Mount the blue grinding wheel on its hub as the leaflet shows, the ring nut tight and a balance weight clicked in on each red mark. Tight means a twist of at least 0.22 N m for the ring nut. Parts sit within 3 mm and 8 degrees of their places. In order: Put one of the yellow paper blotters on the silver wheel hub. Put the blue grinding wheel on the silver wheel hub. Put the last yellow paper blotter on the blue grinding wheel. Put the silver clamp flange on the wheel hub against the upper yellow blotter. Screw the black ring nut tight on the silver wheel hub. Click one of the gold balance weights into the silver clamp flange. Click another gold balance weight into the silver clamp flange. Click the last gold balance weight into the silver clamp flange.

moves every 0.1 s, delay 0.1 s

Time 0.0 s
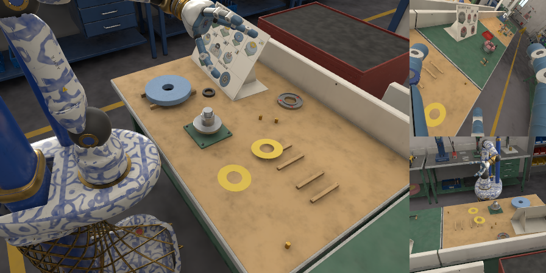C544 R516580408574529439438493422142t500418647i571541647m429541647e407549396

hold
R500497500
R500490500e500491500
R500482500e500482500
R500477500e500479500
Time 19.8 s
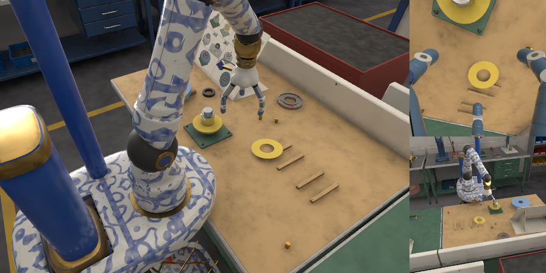C544 R530650440501600500592499539120t500432647i559534647m441534647e495540384

hold
R494499504502492500500
R486498509505483499500
R478498514508474497500
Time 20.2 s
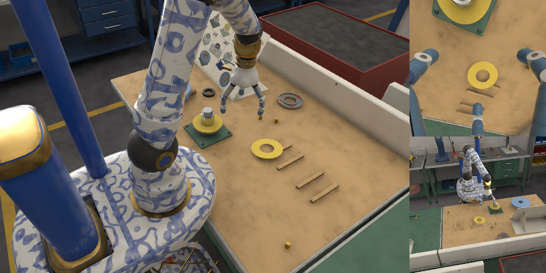C544 R529649441501600501590498543120t500432647i559534647m441534647e494540384

R472498518510466496500
R469499521510463495500
R468500522509462494500
R467501522508462492500
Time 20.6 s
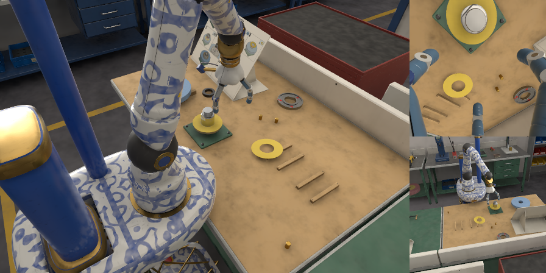C544 R518649449504599515559485579120t500432647i559534647m441534647e489538381

R466502522507462491500
R466503523505462490500
R466504523504462489500
R465506524502463489500
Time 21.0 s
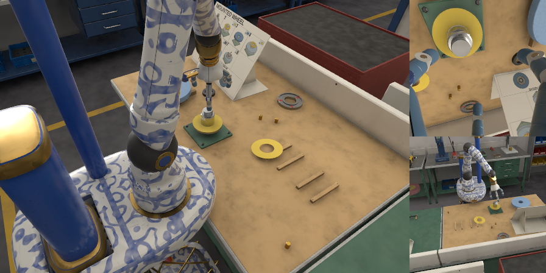C544 R503650460505596527502473596120t500432647i559534647m441534647e487538382

R465507524500463489500
R464508525499463489500
R464510525498463488500
R464511526497463489500
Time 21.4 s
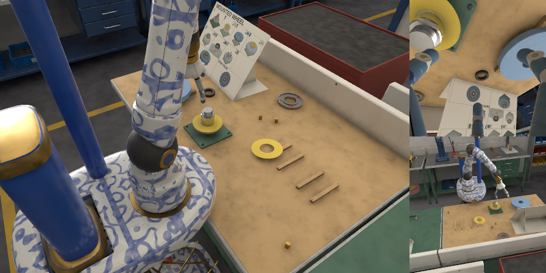C544 R487653471505595530444477580120t500432647i559534647m441534647e488540391

R463512526496462489500
R463513526495462490500
R463515527493463491500
R463517527492463492500
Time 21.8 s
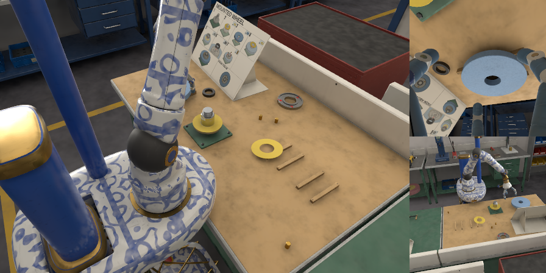C544 R471659483505596526406495535120t500432647i559534647m441534647e490549406

R463518527491463493500
R463519527489463495500
R464520526488465496500
R472517520490473498500
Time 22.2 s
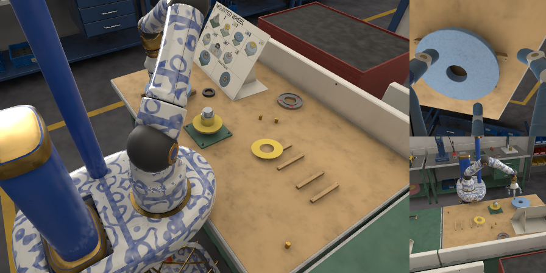C544 R454667495503599512403506477120t500432647i559534647m441534647e489566426

R480512513493481500500
R490505506497490501500
hold
R500500500
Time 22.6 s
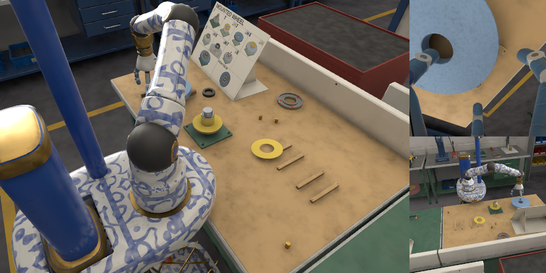C544 R445672501503600501415503448120t500432647i559534647m441534647e483581436

hold
R500501501
R499508503
R497517505
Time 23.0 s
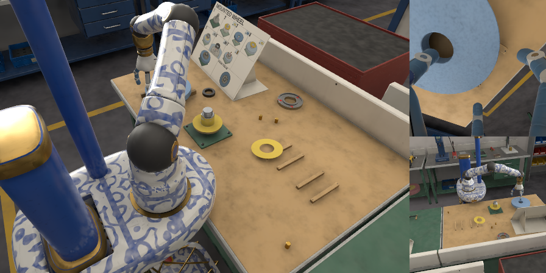C544 R445673502502600501415503448120t500432647i559534647m441534647e483581436

R497522504
R497521501
R491513495
R483506489
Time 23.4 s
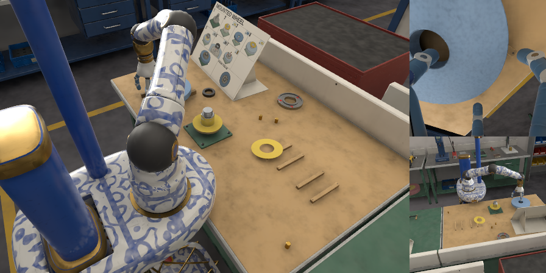C544 R443681503502600501415503448120t500432647i559534647m441534647e481586439

R477502485e492496499
R474500483500500500500e491496499
R470499481t500511502
R469499481t500515503
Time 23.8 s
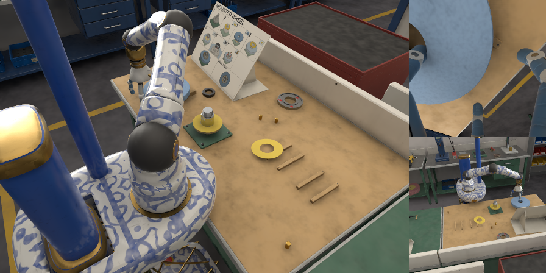C544 R436683498503600502415503448127t500421644i559534647m441534647e478585439

R472499483t500516503
R476499485t500517503
R481499487t500517503
R486498491t500517502
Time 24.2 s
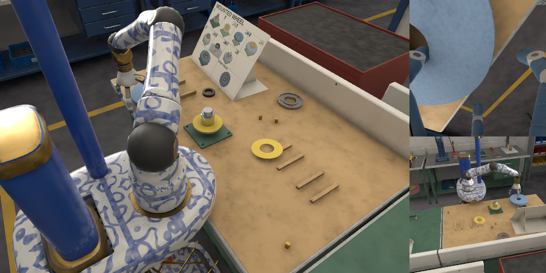C544 R424683492503600502415503448124t500426645i559534647m441534647e473583439

R494490496t500516502
R499483500501500499500t500516501
R496484497503500494500
R489489492507500489500t500507500
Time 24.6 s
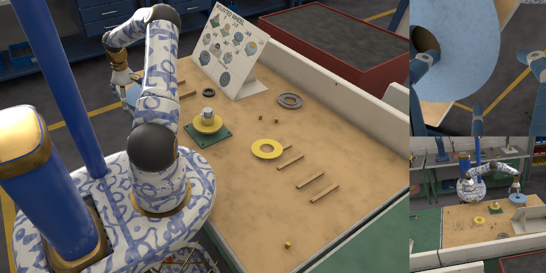C544 R422680490503600502415504448117t500437647i559534647m441534647e471580437

R486495491512500481500t500494500
R487499491516500474500t500489500
R485502491519500469500t500490499
R485503491521500466500t500494499e429523487
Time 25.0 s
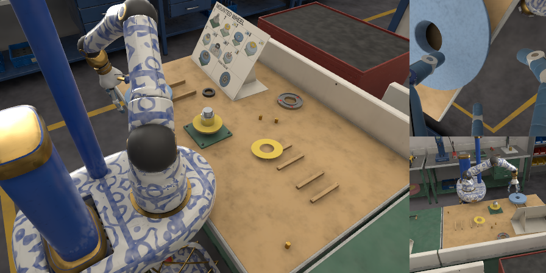C544 R417677487530594518420535451116t500438647i559534647m441534647e453576433

R486503492523500465500
R486505492523499464500
R486505492523499464500
R487505492522500466500
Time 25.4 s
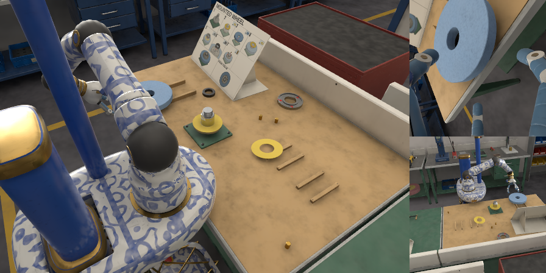C544 R412678484570557542451582470120t500432646i559534647m441534647e423590427

R490505493518500472500e466564480
R494504494513499480500e484550490
R498503496507499489500e495527496
Re498510500
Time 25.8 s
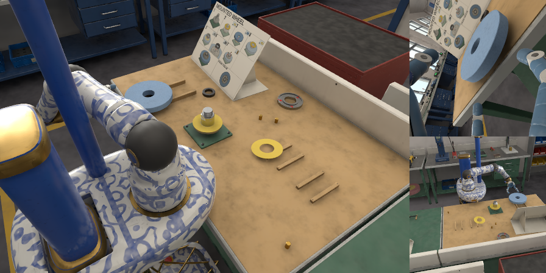C544 R408678482585513551489599494120t500432646i559534647m441534647e408616420

hold
hold
hold
hold
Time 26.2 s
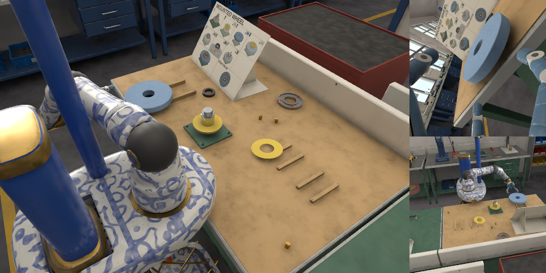C544 R408679481585509552492600495120t500432646i559534647m441534647e407618419

R508503506t500507500i496498500m504498500
R516507512e502501503
R522509516t500505500i496498500m504498500e504499504
R524508517i496498500m504498500e509499509
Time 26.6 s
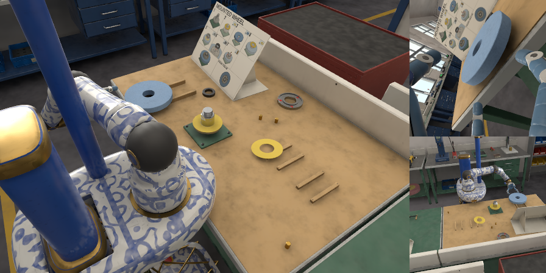C544 R412680484585509552493600496113t500437646i557533647m443533647e408619420

R525505517m503498500
R524502515t500501500
R523500514i496497500m504497500
R522500514t500506500i489494500m511494500
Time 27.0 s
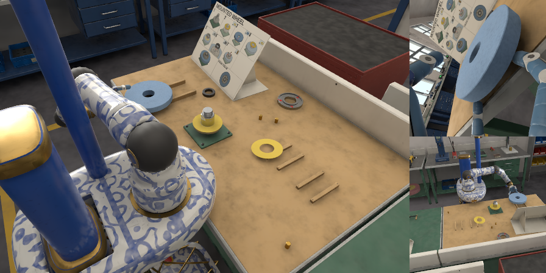C544 R423683491585509552493600496107t500439646i553531647m447531647e412618424

R520500512t500500501i498500500m502500500
R516500510t500499500i503502500m497503500
R510499506i507504500m493504500
Rm494504500
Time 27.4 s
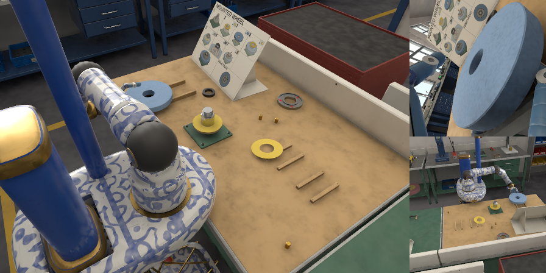C544 R431683497585509552492600496099t500440647i549528647m451528647e416616428

R501500500
Rm497503499
Rt500505500i501501500m500501499
Rt500511500i500501500m507497499
R501499500t500512500m511495500
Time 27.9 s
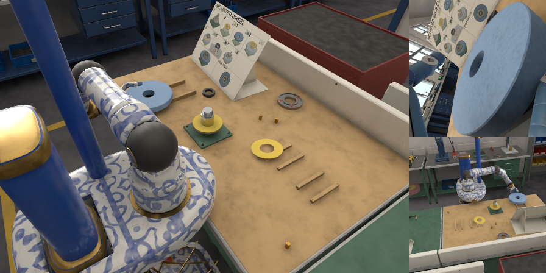C544 R432682497585509552492600496103t500442646i552530647m447529647e417615428

Ri500501500m511495500
Rt500504500m500500501
R501498500t500503500m498500500
R501497500t500505500
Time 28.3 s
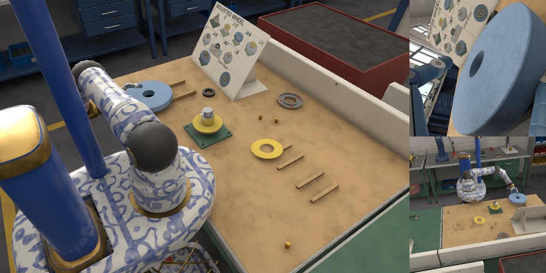C544 R432682497585509552492600495091t500452646i552530647m454528647e417615428

Rt500510500
R500497501t500511500
Rt500512500m499499500
Rt500512500
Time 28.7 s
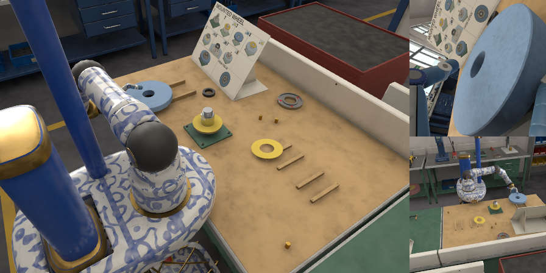C544 R432682497585508552493600496086t500463647i552532646m454529647e417615428

Rt500512500
Rt500512500
Rt500512500
Rt500512500
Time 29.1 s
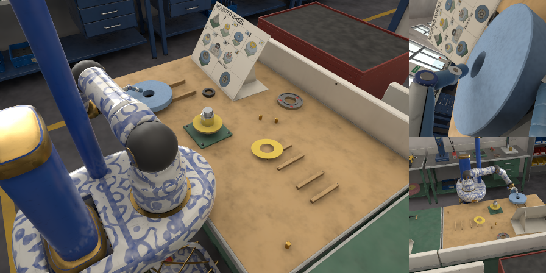C544 R432682497585508552493600496077t500478647i553533646m454530647e417615428

Rt500501499i495495501m504494500
Rt500499498i492493501m507493500
hold
Rt500500499
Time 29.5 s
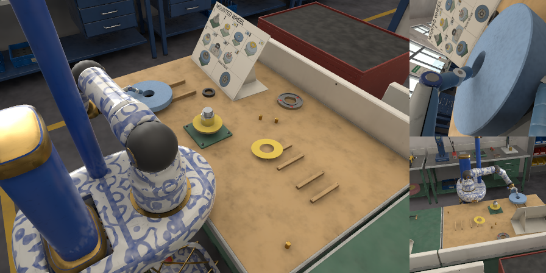C544 R432682497585508552493600496069t500483645i549531647m456529647e417615428

Rt500501499i494495500m506493499
R501498500t500502499i493494500m507493499
Rt500503499i493494500m508492499
Rt500503499i492493501m509492499
Rt500503499i492493501m510491499
Rt500503499i491492500m510491499
Rt500503499i491492500m510490499
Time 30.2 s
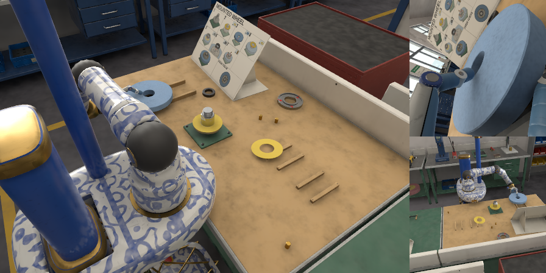C544 R432682497585509552493600496060t500486643i544528647m460527646e417615428

Rt500503498i490492499m511490498
Rt500508497i485489497m516487496
Rt500509498i484488497m517486496
Rt500510497i485487497m516485495
Rt500510496i486486497m515484495
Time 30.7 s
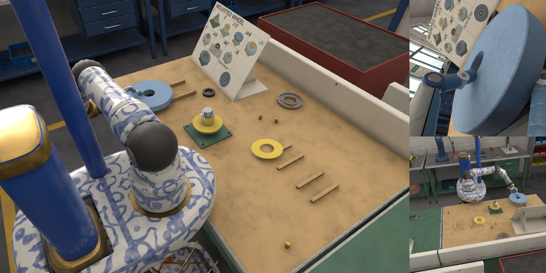C544 R432682497585509552492600495050t500490643i538527646m466526646e417615428

Rt500511495i486485497m515483495
Rt500512493i486484496m515481494
R501497500i485483496m516481494
R501492500t500513492i485482495m517480493
R501486499t500514492i484481495m517479493
R503481498t500518490i480479493m521476491
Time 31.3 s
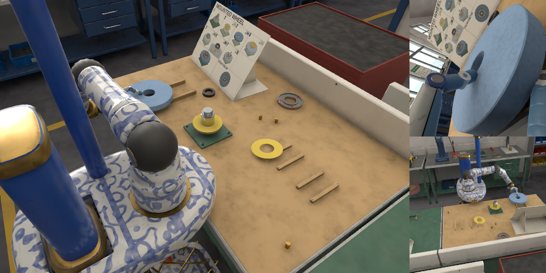C544 R432681497585509552493600495047t500491643i536527646m468526646e417614428

R506476495t500519490i480478493
R512473489501502499500t500522487i480477492m521475490
R520473484501503498500t500524485i482476492m518475491
R527474480501504497500t500526483i483474492m515474492
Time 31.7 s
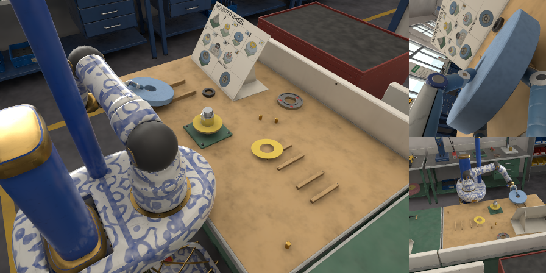C544 R435672495585510552492600495043t500489646i532526646m473525645e418603428

R531473477502505495500t500528481i483473492m515472491
R532474475502507494500t500524485i475477489m524476488e511478500
R533476474503509493500
R534479474504510492500
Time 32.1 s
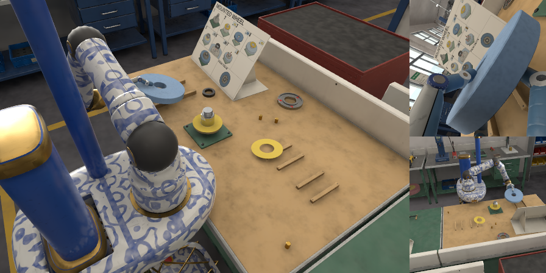C544 R448662485589506546495600496042t500490646i531527645m474526645e424589427

R535480474504510491500e498493495
R535483473504510490500e495497495
R535486473504509489500e493502496
R536490473504508489500e492506497
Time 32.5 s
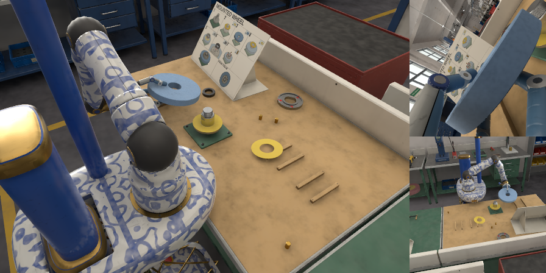C544 R464654473594495533505600501036t500491645i522528643m481528643e425584425

R537493472504508490500e496508501
R537495471503507491500
R536498472502505493500
R532502475502503494500
